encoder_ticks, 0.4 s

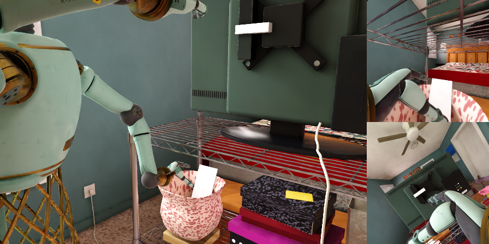R joints 134 78 73 119 -24 -29 40, 351 -94 774, -18 98 -12, 98 18 7, 81, tips 13 -10 103, 18 89 104, 3 90 105. L joints 55 23 40 60 16 87 31, 433 352 275, 79 30 -54, 9 -92 -38, 81, tips 12 10 103, 18 -88 104, 3 -89 105. Torso joints 704. Camera 332 -639 682, 8 98 -20, 100 -8 0
3572,2935,2876,3408,1774,1724,2508,81,13,-10,103,18,89,104,3,90,105,2677,2314,2499,2726,2233,3039,2403,81,12,10,103,18,-88,104,3,-89,105,704

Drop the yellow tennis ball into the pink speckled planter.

3571,2935,2876,3408,1774,1724,2508,81,13,-10,103,18,89,104,3,90,105,2696,2275,2518,2883,2238,3191,2412,81,12,10,104,18,-90,105,3,-90,105,704
